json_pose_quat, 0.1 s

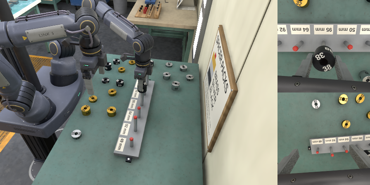R 409 -178 1179, 0 0 -100, 0 100 0, 110. L 546 27 1012, 0 0 -100, 9 100 0, 46. Base. Camera 670 -739 1666, -13 73 -67, 98 19 1
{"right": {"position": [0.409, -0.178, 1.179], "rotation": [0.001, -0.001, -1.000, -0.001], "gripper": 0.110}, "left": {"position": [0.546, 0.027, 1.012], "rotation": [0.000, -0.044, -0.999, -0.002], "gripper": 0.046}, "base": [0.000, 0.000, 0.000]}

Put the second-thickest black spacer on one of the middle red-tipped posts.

{"left": {"position": [0.547, 0.028, 1.000], "gripper": 0.025}}
